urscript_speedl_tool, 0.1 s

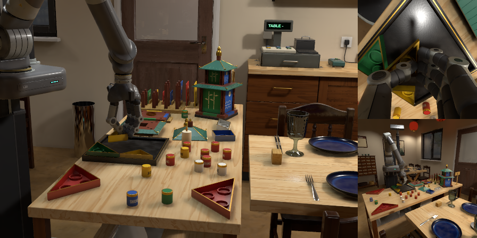R -190 441 1518, 1 100 0, 81 -1 59, 0, tips 0 -11 174, 30 9 177, 0 8 177, -30 8 177. Base. Camera 515, 0 25 97, 100 -2 0

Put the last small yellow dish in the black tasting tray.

speedl(in_tool([-0.004, -0.002, 0.042, -0.17, -0.03, 0.00]), a=5)
rq_move(255)
set_thumb([0.000, 0.000, 0.000])
set_index([0.000, 0.000, 0.000])
set_middle([0.000, 0.000, 0.000])
set_ring([0.000, 0.000, 0.000])
set_base([0.000, 0.000, 0.00])
